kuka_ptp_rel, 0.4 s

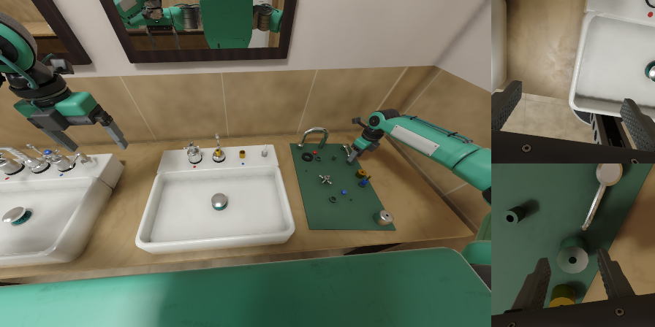R joints 65 65 -75 77 82 -80 -15, 604 -558 54, 0 0 -100, 43 -90 0, 52. L joints 102 68 -77 122 -73 108 -123, 446 332 351, 0 1 -100, 0 -100 -1, 110. Torso joints 643. Base. Camera 131 -6 629, 63 -5 -77, -8 -100 0

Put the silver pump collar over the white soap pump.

R: PTP_REL {A1 -1.96, A2 -0.94, A3 -0.19, A4 -1.35, A5 -0.47, A6 2.25, A7 -0.33}
